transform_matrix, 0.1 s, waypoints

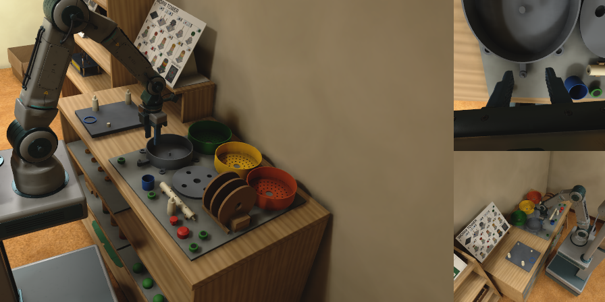R 448 55 129, 0 1 -100, 25 -97 -1, 44. Camera 21 -1099 942, 45 69 -57, 87 -48 11
matrix: 0.968 0.251 0.003 0.448 0.251 -0.968 0.010 0.055 0.006 -0.009 -1.000 0.129; gripper: 0.044

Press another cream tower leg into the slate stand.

matrix: 0.967 0.256 0.000 0.442 0.256 -0.967 0.004 -0.003 0.001 -0.004 -1.000 0.125
